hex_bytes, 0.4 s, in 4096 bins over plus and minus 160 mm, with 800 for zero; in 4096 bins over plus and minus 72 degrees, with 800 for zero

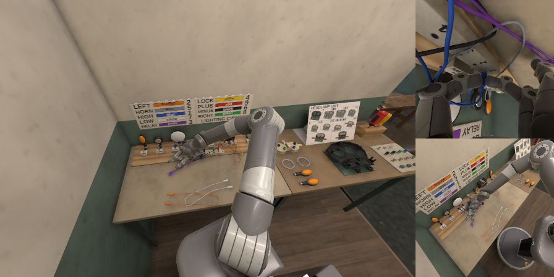R -186 838 686, -57 77 28, -40 3 -91, 4, tips 0 -16 160, 30 94 176, 0 11 160, -30 95 177. Base. Camera 889, 0 71 71, 100 0 0

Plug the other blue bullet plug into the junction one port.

7CC7FA7CD8047FA7FCFFF800800800800800800800800800800800800800800800
